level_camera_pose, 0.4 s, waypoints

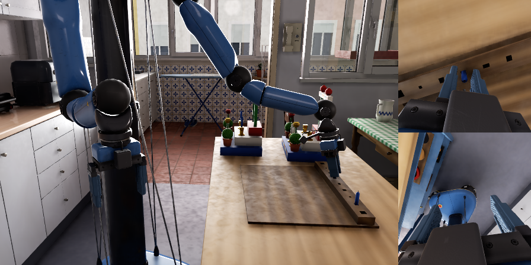R -182 330 654, 0 100 0, -83 0 -56, 94. L 480 439 1035, 22 97 -14, -54 0 -84, 28. Base. Camera 495, 0 27 96, 100 0 0
R455582413500600500417500444094 L620610509522597486446500416028 B500500500

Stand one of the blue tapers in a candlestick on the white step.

L620610509522597486446500416002
